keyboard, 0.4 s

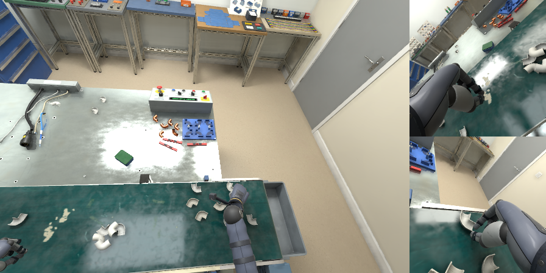R 255 852 243, 10 97 20, 51 -22 83, 0, tips 15 37 125, 16 58 126, 6 43 69, -10 41 60, -22 40 55. L -493 720 -7, 2 100 6, -11 6 -99, 0, tips 14 -39 124, 19 -50 125, 6 -44 68, -10 -41 61, -22 -40 55. Base. Camera 1011, 11 83 55, 99 -13 0

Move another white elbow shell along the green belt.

R> a71 r37 s23 q8 z4 thumb 0 -3 0 middle 0 0 4 ring 0 -2 5 little -1 0 4
